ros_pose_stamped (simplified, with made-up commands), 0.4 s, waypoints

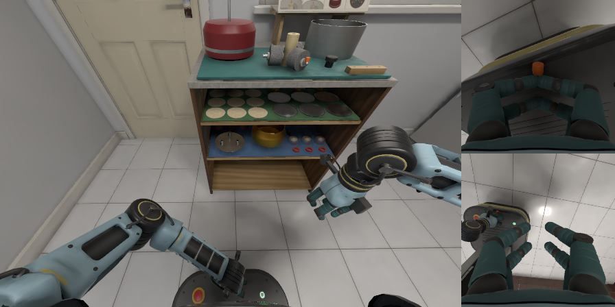R 305 -257 640, 0 -1 -100, 18 -98 1, 21, tips 19 -19 131, 19 18 131, -19 18 131, -19 -18 131. L 172 -2 243, -3 1 -100, -35 -94 0, 0, tips 19 5 108, 19 -6 108, -19 -4 108, -19 5 108. Base. Camera 132 -2 1044, 68 -1 -73, -1 -100 0
right_pose: {position: {x: 0.3046, y: -0.2566, z: 0.6398}, orientation: {x: 0.996, y: 0.091, z: -0.001, w: 0.004}}
right_gripper: {position: 0.0205}
right_thumb: {thumb_x: 0.0186, thumb_y: -0.0187, thumb_z: 0.1306}
right_index: {index_x: 0.0186, index_y: 0.0181, index_z: 0.1310}
right_middle: {middle_x: -0.0186, middle_y: 0.0183, middle_z: 0.1307}
right_ring: {ring_x: -0.0186, ring_y: -0.0184, ring_z: 0.1309}
left_pose: {position: {x: 0.1724, y: -0.0023, z: 0.2430}, orientation: {x: -0.984, y: 0.178, z: 0.018, w: 0.003}}
left_gripper: {position: 0.0000}
left_thumb: {thumb_x: 0.0186, thumb_y: 0.0047, thumb_z: 0.1082}
left_index: {index_x: 0.0186, index_y: -0.0060, index_z: 0.1083}
left_middle: {middle_x: -0.0186, middle_y: -0.0043, middle_z: 0.1077}
left_ring: {ring_x: -0.0186, ring_y: 0.0050, ring_z: 0.1076}
base: {forward: 0.0000, left: 0.0000, turn_left: 0.000}

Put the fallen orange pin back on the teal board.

right_gripper: {position: 0.0204}
right_thumb: {thumb_x: 0.0186, thumb_y: -0.0194, thumb_z: 0.1306}
right_index: {index_x: 0.0186, index_y: 0.0183, index_z: 0.1311}
right_middle: {middle_x: -0.0186, middle_y: 0.0186, middle_z: 0.1308}
left_pose: {position: {x: 0.2158, y: -0.0186, z: 0.2435}, orientation: {x: -0.985, y: 0.174, z: 0.015, w: 0.004}}
left_thumb: {thumb_x: 0.0186, thumb_y: -0.0071, thumb_z: 0.0973}
left_index: {index_x: 0.0186, index_y: 0.0118, index_z: 0.0903}
left_middle: {middle_x: -0.0186, middle_y: 0.0121, middle_z: 0.0905}
left_ring: {ring_x: -0.0186, ring_y: -0.0119, ring_z: 0.0905}
base: {forward: -0.0002, left: 0.0001, turn_left: 0.000}
